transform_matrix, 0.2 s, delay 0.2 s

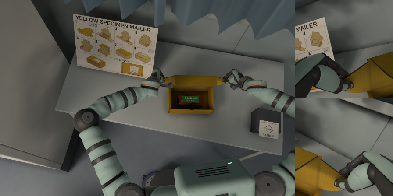R 573 -240 962, 10 44 -89, 97 -23 0, 0, tips 13 31 105, 18 43 106, 3 45 106. L 597 56 962, 6 -44 -89, -99 -16 1, 0, tips 13 -32 105, 18 -43 106, 3 -45 106. Base. Camera 94 168 2070, 35 -3 -94, -7 -100 0
right matrix: 0.205 0.974 0.101 0.573 0.866 -0.228 0.444 -0.240 0.455 -0.004 -0.890 0.962; gripper: 0.000; thumb: 0.013 0.031 0.105; index: 0.018 0.043 0.106; middle: 0.003 0.045 0.106
left matrix: 0.142 -0.988 0.064 0.597 -0.882 -0.156 -0.445 0.056 0.449 0.007 -0.893 0.962; gripper: 0.000; thumb: 0.013 -0.032 0.105; index: 0.018 -0.043 0.106; middle: 0.003 -0.045 0.106
base: 0.000 0.000 0.000

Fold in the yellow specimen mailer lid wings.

right matrix: 0.468 0.850 0.243 0.561 0.756 -0.527 0.388 -0.235 0.458 0.002 -0.889 0.961; thumb: 0.016 0.059 0.091; index: 0.016 0.028 0.097; middle: 0.004 0.035 0.100
left matrix: 0.394 -0.898 0.197 0.573 -0.801 -0.440 -0.405 0.047 0.450 0.002 -0.893 0.962; thumb: 0.017 -0.058 0.092; index: 0.016 -0.026 0.097; middle: 0.005 -0.033 0.100
